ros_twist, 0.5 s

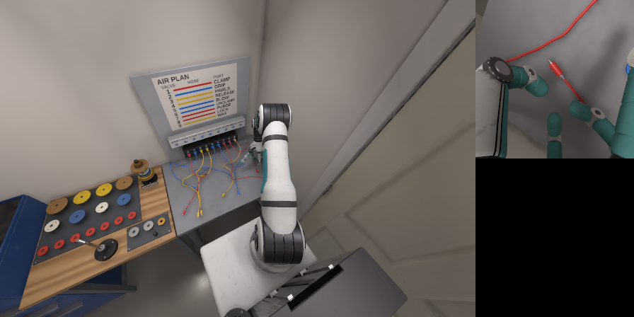R 532 -262 73, -35 13 -93, 83 -41 -37, 33, tips 0 -24 132, 113 -37 129, 15 20 133, -15 20 132, -112 -37 129. Base. Camera 12 150 880, 57 -29 -77, -45 -89 0

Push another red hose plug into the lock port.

twist: {linear: {x: -0.003, y: -0.008, z: -0.028}, angular: {x: 0.08, y: 0.03, z: 0.28}}
gripper: {position: 0.033}
thumb: {thumb_x: 0.000, thumb_y: 0.000, thumb_z: 0.000}
index: {index_x: 0.000, index_y: 0.000, index_z: 0.000}
middle: {middle_x: 0.000, middle_y: 0.000, middle_z: 0.000}
ring: {ring_x: 0.000, ring_y: 0.000, ring_z: 0.000}
little: {little_x: 0.000, little_y: 0.000, little_z: 0.000}
cmd_vel: {linear: {x: 0.000, y: 0.000}, angular: {z: 0.000}}
